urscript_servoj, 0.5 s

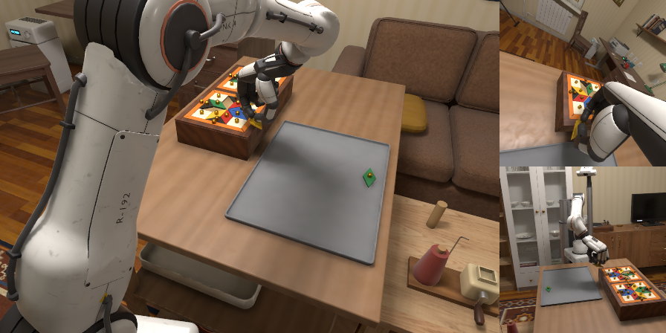R joints 26 25 84 18 75 -107, 665 -150 119, -2 0 -100, 71 70 -2, 0, tips 24 52 154, 26 79 157, 9 62 99, -14 58 89, -30 56 81. Torso joints 342. Base. Camera -87 -218 578, 77 8 -63, 13 -99 3
servoj([0.4523, 0.4434, 1.4622, 0.3065, 1.3076, -1.8623])
rq_move(255)
set_thumb([0.024, 0.052, 0.154])
set_index([0.026, 0.079, 0.157])
set_middle([0.009, 0.062, 0.099])
set_ring([-0.014, 0.058, 0.089])
set_little([-0.030, 0.056, 0.081])
set_torso([0.342])
set_base([0.000, 0.000, 0.0000])

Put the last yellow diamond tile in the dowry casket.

servoj([0.2776, 0.5506, 1.2814, 0.2894, 1.0812, -1.3801])
rq_move(254)
set_thumb([0.024, 0.053, 0.154])
set_index([0.026, 0.078, 0.156])
set_middle([0.009, 0.061, 0.100])
set_ring([-0.015, 0.058, 0.090])
set_base([0.000, 0.000, 0.0002])
